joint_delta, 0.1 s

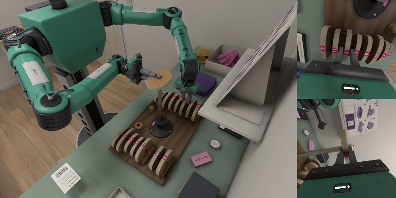R joints 81 20 -101 123 -13 -104 7, 590 -9 350, 100 0 0, 0 0 100, 15. L joints 86 29 -104 78 90 -73 -40, 675 163 116, 0 -1 -100, -100 0 0, 23. Torso joints 706. Base. Camera 931 -480 776, -46 57 -69, 82 57 -7

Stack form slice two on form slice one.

R462495457472452507535493 L487496495491492513498500 B500500500
